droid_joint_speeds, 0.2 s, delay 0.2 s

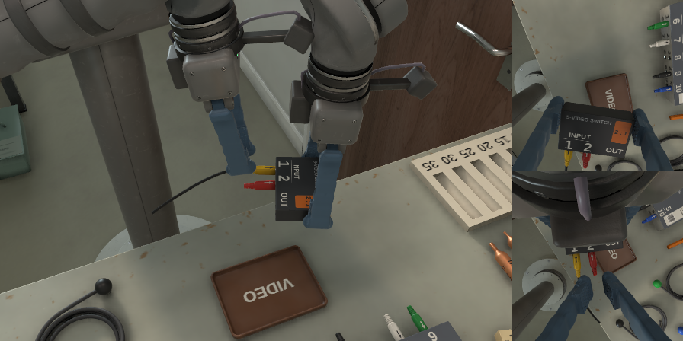R joints 95 10 -70 76 -140 129 137, 582 26 237, 12 12 -99, 88 -46 5, 14. L joints 94 19 -77 65 -138 132 59, 632 107 187, -3 -4 -100, 86 -51 0, 89. Camera 967 -157 666, -60 32 -73, 48 88 -1

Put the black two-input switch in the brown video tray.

[0.07, 0.48, -0.02, 0.54, 0.15, 0.23, -0.03, 0.88, 0.09, -0.22, -0.19, -0.31, 0.17, -0.12, -0.84, 0.36]
